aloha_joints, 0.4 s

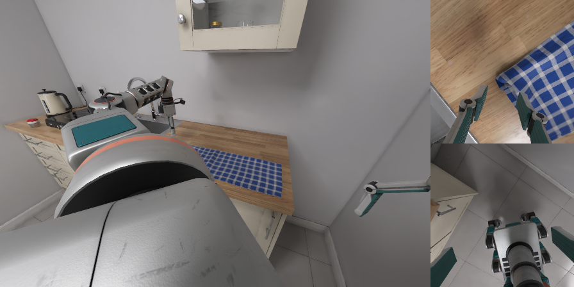R joints 118 5 -87 93 -102 115 -129, 417 44 1132, 0 0 -100, 0 -100 0, 144. L joints 76 111 -72 64 -126 114 -85, 176 916 1005, 1 6 -100, -2 -100 -6, 50. Torso joints 282. Camera 87 82 1392, 35 78 -51, 91 -41 0
[1.333, 1.931, -1.257, 1.117, -2.199, 1.982, -1.475, 0.35, 2.056, 0.090, -1.520, 1.619, -1.774, 2.003, -2.249, 1.00, 0.282]

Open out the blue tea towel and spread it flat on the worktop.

[1.455, 2.149, -1.299, 1.773, -2.273, 1.886, -1.183, 0.35, 2.057, 0.090, -1.520, 1.619, -1.775, 2.003, -2.249, 1.00, 0.282]
